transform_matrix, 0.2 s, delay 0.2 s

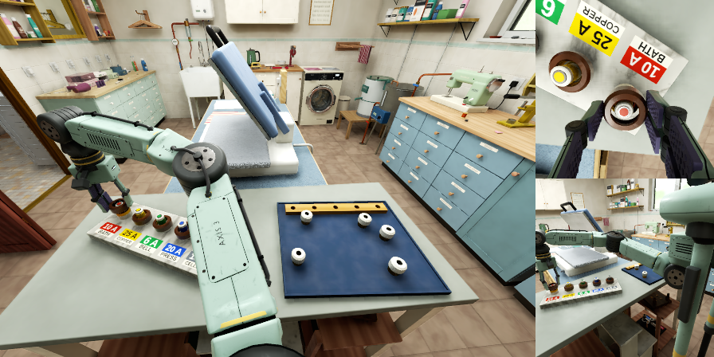R 677 455 88, 0 0 -100, -19 98 0, 49. Base. Camera 243 -1 503, 80 -1 -60, -1 -100 0
matrix: -0.982 -0.189 0.000 0.677 -0.189 0.982 -0.002 0.455 0.000 -0.002 -1.000 0.088; gripper: 0.049
base: 0.000 0.000 0.000

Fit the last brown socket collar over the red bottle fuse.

matrix: -0.982 -0.189 0.001 0.677 -0.189 0.982 -0.001 0.454 -0.001 -0.002 -1.000 0.078; gripper: 0.045
